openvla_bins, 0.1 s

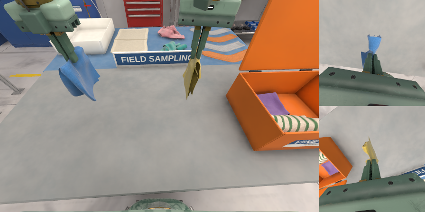R 99 -142 339, 0 62 78, -99 -14 10, 3. L -244 -135 346, 1 62 79, 100 -1 0, 3. Base. Head 0 52. Camera 467, 0 -62 -78

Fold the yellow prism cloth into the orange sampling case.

128 128 128 128 128 128 4 128 128 128 128 128 128 12 128 105 128 128 128
